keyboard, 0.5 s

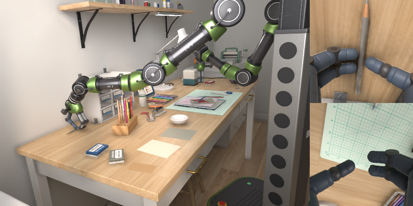R 300 370 1704, 0 100 0, -10 0 -99, 17, tips 0 -18 130, 12 17 131, -12 17 131. L -413 446 1142, 0 100 0, -90 0 44, 10, tips 0 14 130, 12 -13 131, -12 -13 131. Base. Camera 1188, -2 28 96, 100 6 0

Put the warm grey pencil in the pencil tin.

R> x1 L> x10 thumb 0 -8 0 index 0 7 0 middle 0 7 0
